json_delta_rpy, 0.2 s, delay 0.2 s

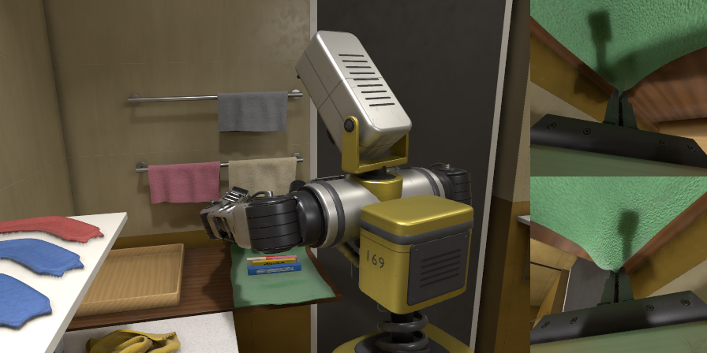R 609 -156 46, 36 -24 -90, 78 61 15, 3. L 684 88 47, 47 0 -88, -30 94 -16, 3. Base. Camera -528 501 571, 89 -41 -23, -42 -91 -3

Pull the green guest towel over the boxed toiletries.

{"right": {"position": {"x": -12.0, "y": 3.3, "z": 12.3}, "rotation": {"roll": 0.2, "pitch": 1.5, "yaw": 3.4}}, "left": {"position": {"x": -11.3, "y": 2.8, "z": 12.2}, "rotation": {"roll": 0.6, "pitch": 1.2, "yaw": -3.3}}}
